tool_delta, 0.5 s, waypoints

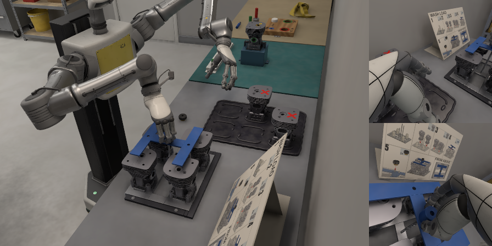R -104 697 876, 0 100 -1, 38 -1 -92, 21, tips 16 33 133, 25 71 135, 7 70 135, -11 65 131. L 84 681 1200, -46 82 -34, -59 0 81, 104, tips 9 10 133, 24 -110 136, 6 -112 136, -11 -112 132. Base. Camera 885, -4 59 80, 100 6 0

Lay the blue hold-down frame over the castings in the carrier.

R500500526501500500484t499527490i498482494m500490496 L501500500t499501499i500498500m501499500r500500500 B500500500
